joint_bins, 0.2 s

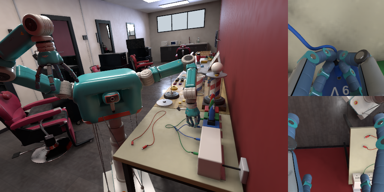R joints 124 63 -70 92 129 -115 -24, 365 -205 439, 0 0 -100, 0 100 0, 126, tips 0 -73 123, 72 0 123, 0 72 123, -72 0 123. L joints 74 101 -92 123 83 -62 33, 356 462 38, 9 8 -99, -99 14 -8, 8, tips 0 9 122, 8 0 122, 0 -12 123, -15 0 124. Torso joints 400. Base. Camera 1017 -28 574, -90 25 -37, 30 95 -9

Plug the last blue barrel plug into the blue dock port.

128 128 128 128 128 128 128 255 128 128 128 128 128 128 128 128 128 128 128 128 128 127 129 123 131 128 123 0 128 128 128 128 128 128 128 128 128 128 128 128 128 128 128 128
